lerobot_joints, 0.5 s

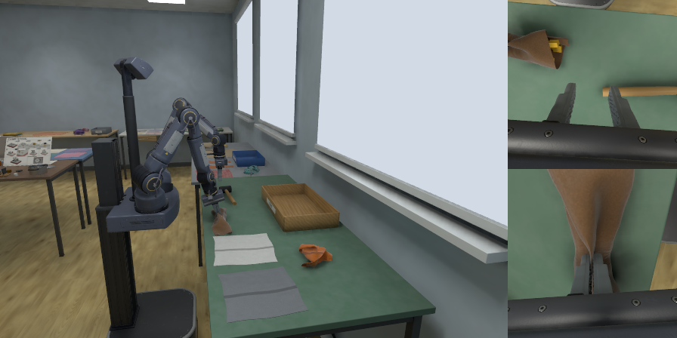R joints -35 44 -24 129 -39 -3 -37, 386 -86 54, 26 16 -95, -96 -1 -27, 2. L joints -13 27 9 108 -28 56 40, 411 106 192, -1 0 -100, 0 100 0, 41. Torso joints 594. Base. Camera 312 -1622 688, 17 95 -25, 99 -17 0
{"right_j1.pos": -35.2, "right_j2.pos": 44.4, "right_j3.pos": -24.3, "right_j4.pos": 129.3, "right_j5.pos": -38.8, "right_j6.pos": -3.2, "right_j7.pos": -36.8, "right_grip.pos": 2, "left_j1.pos": -13.1, "left_j2.pos": 27.2, "left_j3.pos": 9.2, "left_j4.pos": 108.1, "left_j5.pos": -27.5, "left_j6.pos": 56.2, "left_j7.pos": 39.5, "left_grip.pos": 38, "t1.pos": 594.0, "forward.pos": 0.0, "left.pos": 0.0, "turn_left.pos": 0.0}

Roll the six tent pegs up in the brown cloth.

{"right_j1.pos": -49.0, "right_j2.pos": 52.5, "right_j3.pos": -37.8, "right_j4.pos": 135.5, "right_j5.pos": -30.5, "right_j6.pos": -20.7, "right_j7.pos": -38.3, "right_grip.pos": 3, "left_j1.pos": -13.1, "left_j2.pos": 27.2, "left_j3.pos": 9.2, "left_j4.pos": 108.0, "left_j5.pos": -27.5, "left_j6.pos": 56.2, "left_j7.pos": 39.5, "left_grip.pos": 38, "t1.pos": 594.0, "forward.pos": 0.0, "left.pos": -0.1, "turn_left.pos": 0.0}
